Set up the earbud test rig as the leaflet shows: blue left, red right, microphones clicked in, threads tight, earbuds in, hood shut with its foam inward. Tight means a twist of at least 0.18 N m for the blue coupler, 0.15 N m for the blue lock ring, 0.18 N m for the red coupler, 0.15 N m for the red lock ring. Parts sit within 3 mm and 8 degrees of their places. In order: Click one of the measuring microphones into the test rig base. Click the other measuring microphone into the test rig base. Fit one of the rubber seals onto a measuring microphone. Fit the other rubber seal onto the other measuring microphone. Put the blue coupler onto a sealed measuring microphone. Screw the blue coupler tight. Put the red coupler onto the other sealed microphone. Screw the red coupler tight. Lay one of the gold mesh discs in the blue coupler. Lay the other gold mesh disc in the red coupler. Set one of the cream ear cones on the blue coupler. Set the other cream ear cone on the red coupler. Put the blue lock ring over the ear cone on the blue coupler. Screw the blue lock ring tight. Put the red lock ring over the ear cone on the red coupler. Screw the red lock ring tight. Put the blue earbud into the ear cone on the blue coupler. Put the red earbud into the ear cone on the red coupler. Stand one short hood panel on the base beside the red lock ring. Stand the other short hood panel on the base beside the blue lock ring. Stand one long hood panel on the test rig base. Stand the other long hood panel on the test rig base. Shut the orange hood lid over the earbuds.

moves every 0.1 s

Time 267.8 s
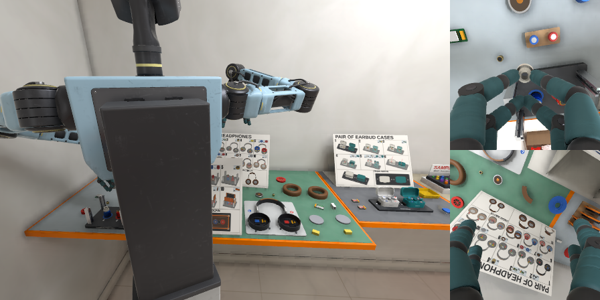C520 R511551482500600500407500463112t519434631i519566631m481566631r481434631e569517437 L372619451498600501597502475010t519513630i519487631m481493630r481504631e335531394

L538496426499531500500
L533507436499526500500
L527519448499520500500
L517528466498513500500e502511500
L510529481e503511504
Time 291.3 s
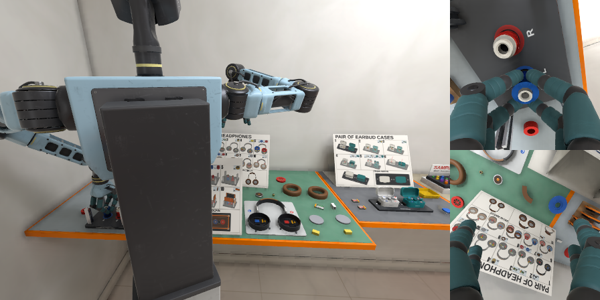C520 R511551482500600500407500463112t519434631i519566631m481566631r481434631e569517437 L373635433495600500457498410002t520509629i519490629m481492629r481509629e333529392

Lt499495498i500512495m500511495r500489495
Lt499497499i500509496m500508496r500492496
hold
hold
L500498499500499500500t499497499i500508497m500507497r500492497
Lt499501500i500502499m500501499r500498499
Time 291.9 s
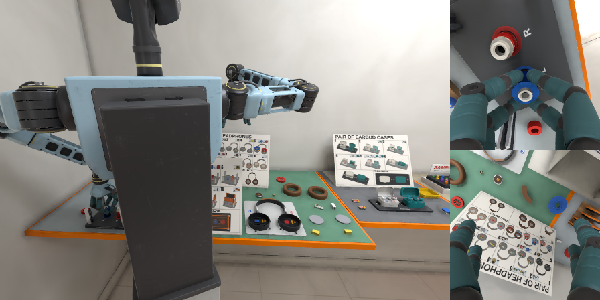C520 R511551482500600500407500463112t519434631i519566631m481566631r481434631e569517437 L373634433495600500454498411003t519510629i519490630m481491630r481510630e333529393

L500498499500498500500t499506501i500495501m500494501r500505501
L500498499500494500500t499507501i500493501m500492501r500507501
L500499499501476500500t499507502i500493502m500492502
L500500498502456500500i500494501m500494501r500505501
L500500498503439500500t500501501i500498501m500498501r500504501
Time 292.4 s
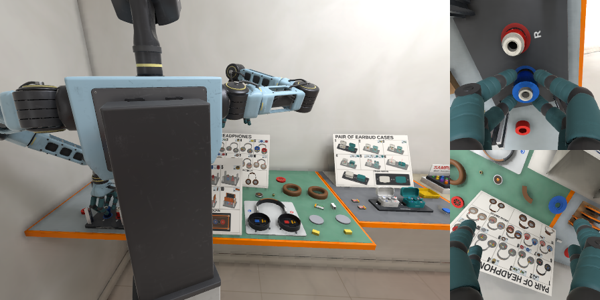C520 R511551482500600500407500463112t519434631i519566631m481566631r481434631e569517437 L373634433495600500481499402019t518518631i519482631m481482631r481517631e333530392

L500500498504431500500r500501501
L500500499504428500500i500501500m500501500
L500500499504427500500r500499500
L499500499504427500500e500510492
L499500499504427500500
